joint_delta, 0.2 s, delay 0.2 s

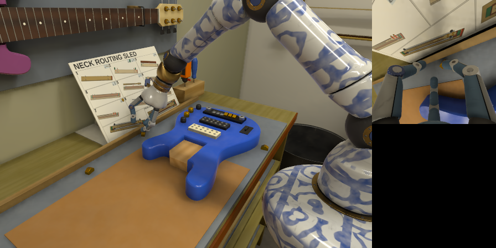R joints 2 45 -7 85 41 35 110, 690 -2 65, 39 25 -88, -74 -48 -47, 38, tips 0 -27 147, 24 14 146, -24 14 146. Torso joints 592. Base. Camera 139 558 459, 49 -75 -45, -83 -56 3

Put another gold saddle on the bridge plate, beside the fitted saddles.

R504510506501505489491499t500500500i500500500m500500500
